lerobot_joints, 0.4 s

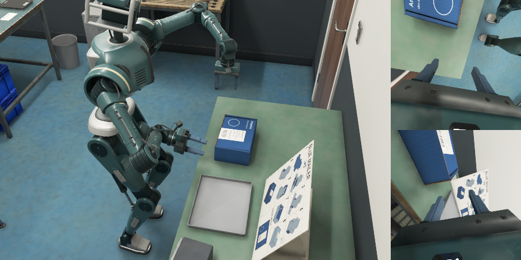R joints 55 40 -117 124 -40 -99 22, 413 -148 897, 98 -3 -17, 17 -1 99, 60. L joints 102 46 -105 104 97 -81 -35, 456 201 992, 0 -1 -100, -100 3 0, 79. Torso joints 423. Base. Camera 667 -1404 2080, -17 74 -65, 98 22 -1
{"right_j1.pos": 55.1, "right_j2.pos": 40.2, "right_j3.pos": -117.0, "right_j4.pos": 124.2, "right_j5.pos": -39.6, "right_j6.pos": -98.5, "right_j7.pos": 22.1, "right_grip.pos": 54, "left_j1.pos": 101.9, "left_j2.pos": 46.3, "left_j3.pos": -105.0, "left_j4.pos": 104.2, "left_j5.pos": 96.7, "left_j6.pos": -81.4, "left_j7.pos": -35.2, "left_grip.pos": 72, "t1.pos": 422.8, "forward.pos": 0.0, "left.pos": 0.0, "turn_left.pos": 0.0}

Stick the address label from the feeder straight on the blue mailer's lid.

{"done": true}
